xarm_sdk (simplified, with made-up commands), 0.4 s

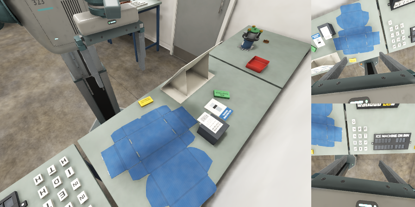R 458 -393 418, 0 1 -100, 0 -100 -1, 128. L 519 57 452, 0 1 -100, 0 -100 -1, 128. Base. Camera 856 -40 723, -53 34 -78, 55 84 -1
right.set_servo_cartesian([457.8, -392.9, 418.4, -179.7, 0.0, 0.0])
right.set_gripper_position(850)
left.set_servo_cartesian([518.7, 57.1, 452.5, -179.7, 0.1, 0.1])
left.set_gripper_position(850)
base.move(0.0, 0.0, 0.0)

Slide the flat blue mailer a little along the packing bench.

right.set_servo_cartesian([458.9, -389.6, 419.1, -179.9, 0.0, 0.0])
left.set_servo_cartesian([519.8, 60.4, 451.9, -179.9, 0.1, 0.1])
base.move(-0.1, 1.0, 0.0)
